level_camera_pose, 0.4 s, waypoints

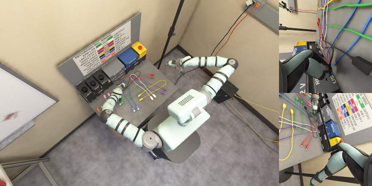R 332 1104 663, 8 97 24, -95 0 30, 61, tips 13 -11 103, 13 89 104, 5 37 63. L -113 1263 539, -42 79 45, -73 0 -68, 5, tips 13 -27 104, 13 -52 105, 5 -38 53. Base. Camera 1304, 5 94 34, 100 -6 0
R583776416508597524405500530061t500500500i500500500m500500500 L472816385458579545427500432005t500500500i500500500m500500500 B500500500

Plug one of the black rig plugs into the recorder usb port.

R583776416508597525405500530061 L470816388458579545427500432000t501493498i501507498m500501501 B500500499
